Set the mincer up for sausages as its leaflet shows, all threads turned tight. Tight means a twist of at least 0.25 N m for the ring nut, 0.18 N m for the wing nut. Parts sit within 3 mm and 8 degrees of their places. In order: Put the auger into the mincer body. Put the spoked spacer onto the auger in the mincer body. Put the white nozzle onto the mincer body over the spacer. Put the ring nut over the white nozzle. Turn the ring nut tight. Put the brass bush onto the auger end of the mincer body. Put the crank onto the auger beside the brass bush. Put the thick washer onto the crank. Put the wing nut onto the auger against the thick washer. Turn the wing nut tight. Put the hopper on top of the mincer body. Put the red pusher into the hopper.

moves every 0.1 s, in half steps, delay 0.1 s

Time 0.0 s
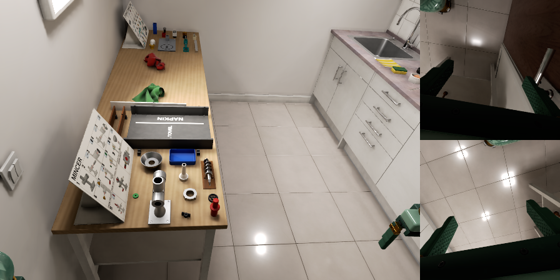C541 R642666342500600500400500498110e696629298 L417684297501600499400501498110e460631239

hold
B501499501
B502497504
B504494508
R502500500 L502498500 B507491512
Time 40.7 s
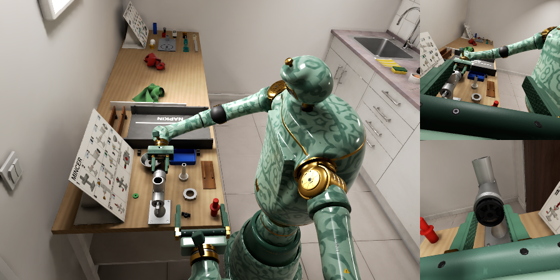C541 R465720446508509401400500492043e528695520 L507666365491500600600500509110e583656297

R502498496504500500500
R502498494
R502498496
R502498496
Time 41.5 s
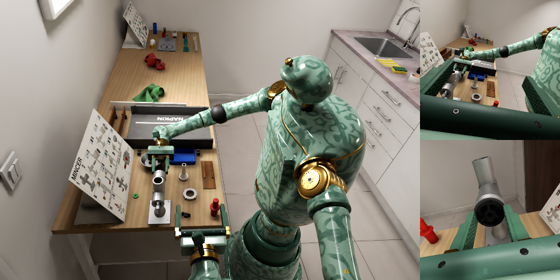C541 R465720444507511401400500493043e528695521 L507666366491500600600500509110e583656297

R500498498
hold
R498498500
R500498498498500500500
R500498498494500499500
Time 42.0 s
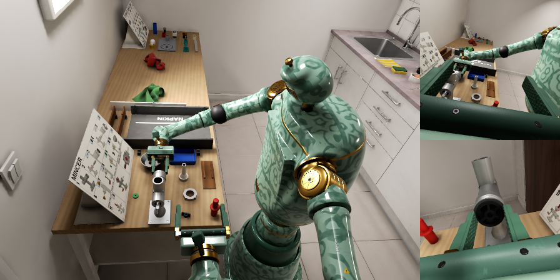C541 R465720444508510401400500492043e528695520 L507666366491500600600500509110e583656297

R502498498490500499500
R502498498488500499500
R502498498488500499500
R502498498490500501500
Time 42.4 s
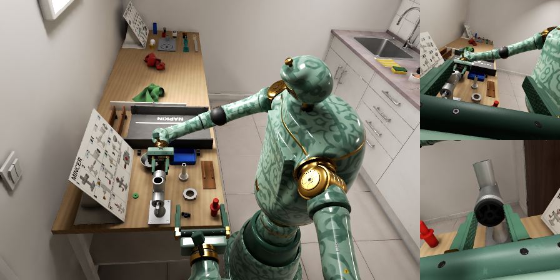C541 R465720444508503400400500492043e528696518 L507666365491500600600500509110e583656297

hold
R502498498498500500500
hold
hold
R500498496
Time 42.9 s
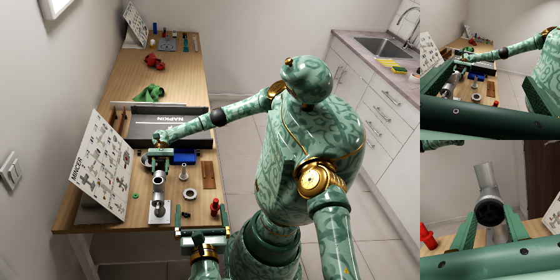C541 R465720444508500400400500492043e528697516 L507666366491500600600500509110e583656297

R501498494
R501498494
hold
hold
hold
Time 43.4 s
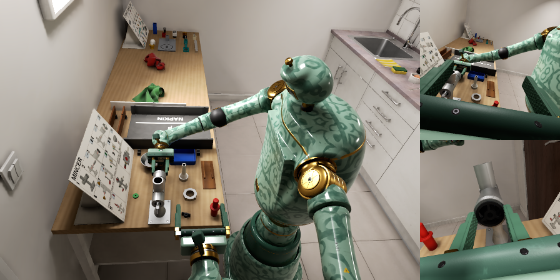C541 R465720443508500400400500492043e528697516 L507666366491500600600500509110e583656297

R502498496500500500510
hold
hold
R500500500
R499500506
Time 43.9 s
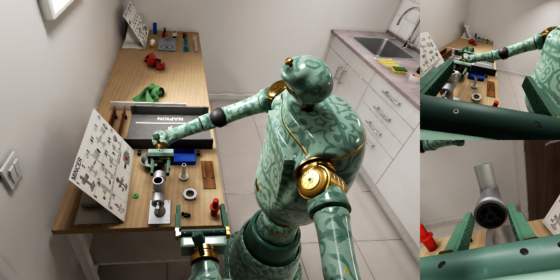C541 R466720442508500400400500492053e528697516 L507666365491500600600500509110e583656297

R499500510
R499500514498500500500
R499500514
R501500510
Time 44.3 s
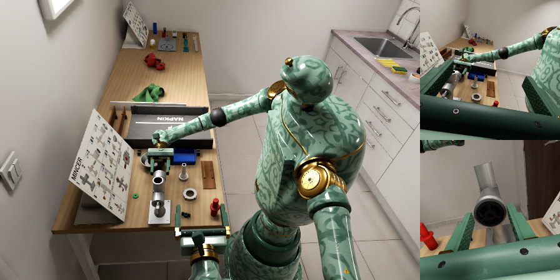C541 R465720445508499400400500492053e527697516 L507666365491500600600500509110e583656297

R501500506
hold
hold
hold
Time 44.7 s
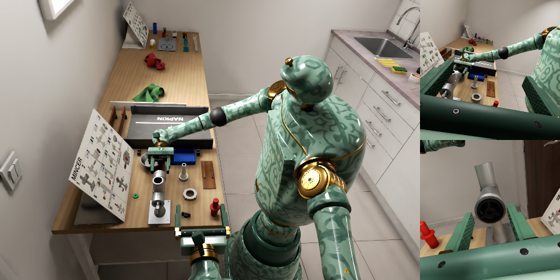C541 R465720446508499400400500492053e528697516 L507666366491500600600500509110e583656297

R500498500500500500460
hold
hold
hold
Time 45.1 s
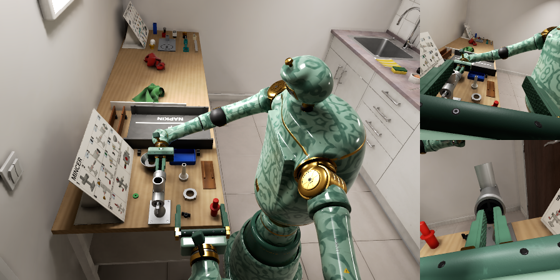C541 R465720446508499400400500492013e527696516 L507666366491500600600500509110e583656297

hold
R502500496
R503500492
R501500490
R501498488
